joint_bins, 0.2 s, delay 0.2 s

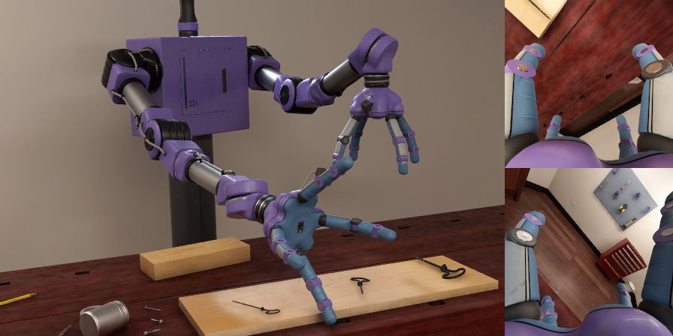R joints 59 13 24 85 -10 15, 1012 -449 154, 99 -7 -15, -7 -100 0, 195, tips 0 -110 179, 146 0 158, 0 109 179, -143 0 161. L joints 70 -21 42 54 -150 148, 739 8 213, 0 0 -100, -36 -93 0, 195, tips 0 110 179, 110 0 179, 0 -110 179, -110 0 179. Camera 1701 -1287 490, -73 67 -18, 68 73 -3

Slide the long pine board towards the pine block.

118 128 146 77 126 183 255 128 128 128 128 128 128 128 128 128 128 128 128 128 128 128 128 128 128 255 128 128 128 128 128 128 128 128 128 128 128 128
